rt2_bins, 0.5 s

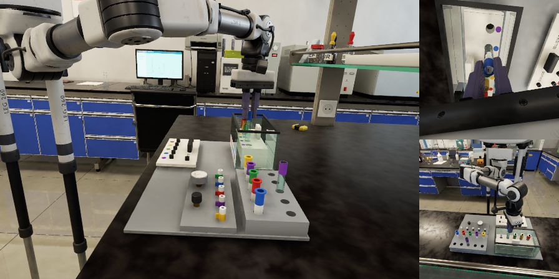R 733 233 157, -1 0 -100, -81 -58 0, 14. Base. Camera 845 -494 302, -29 91 -30, 95 31 4

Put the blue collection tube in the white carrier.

0 128 129 93 128 128 128 228 128 128 128
